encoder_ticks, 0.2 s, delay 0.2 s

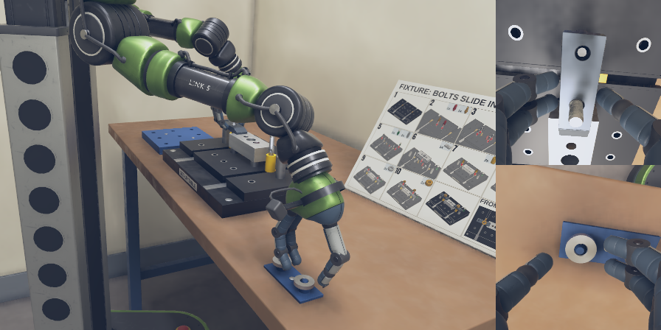R joints 30 -10 91 -18 -45 -151, 387 -428 47, 0 0 -100, -64 77 0, 46, tips 0 -32 145, 12 31 147, -12 31 147. L joints -27 -35 120 -34 -62 -118, 282 179 117, 0 -1 -100, 91 42 0, 34, tips 0 25 145, 12 -26 146, -12 -26 146. Torso joints 795. Base. Camera 250 -1009 413, 6 94 -33, 100 -5 5
2393,1932,3087,1840,1541,330,46,0,-32,145,12,31,147,-12,31,147,1743,1648,3415,1658,1343,708,34,0,25,145,12,-26,146,-12,-26,146,795,0,0,2048

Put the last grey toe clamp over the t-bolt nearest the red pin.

2393,1932,3087,1840,1541,330,46,0,-32,145,12,31,147,-12,31,147,1742,1648,3415,1658,1343,709,51,0,35,145,12,-33,146,-12,-32,147,795,0,0,2048
